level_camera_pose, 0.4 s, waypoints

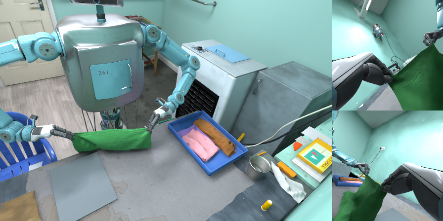R -352 638 553, 80 56 21, 60 -72 -35, 0, tips 13 43 125, 23 49 125, 5 50 127. L -21 638 625, -46 68 -57, 22 71 67, 0, tips 11 -42 124, 21 -46 124, 6 -51 127. Base. Camera 814, 6 64 77, 100 -9 0
R412659388580556521560428465000t500500500i500500500m500500500 L495659406454568443522571567000t500500500i500500500m500500500 B500500500

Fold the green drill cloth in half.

R413666381580556521560428465000t504525489i497484493m500489494 L497666399454568443522571567000t507474489i497514493m499511494
